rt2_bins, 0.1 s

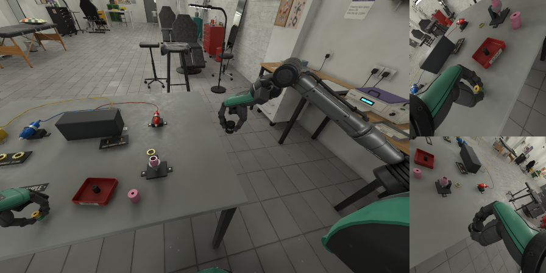R 480 -254 996, 0 -1 -100, 82 58 0, 23, tips 15 27 124, 24 64 125, 6 65 125, -10 43 56, -22 42 51. L 451 359 816, 0 -1 -100, -78 63 0, 11, tips 15 -34 124, 24 -60 125, 6 -61 125, -10 -40 63, -21 -39 57. Base. Head -20 34. Camera 143 -29 1293, 69 -28 -67, -33 -94 5

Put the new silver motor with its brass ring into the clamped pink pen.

0 128 128 128 128 128 128 234 128 128 128 128 128 128 128 128 128 128 128 128 128 128 128 129 125 142 128 128 124 255 128 128 128 128 128 128 128 128 128 128 128 128 128 128 128 128 128 128 128 128
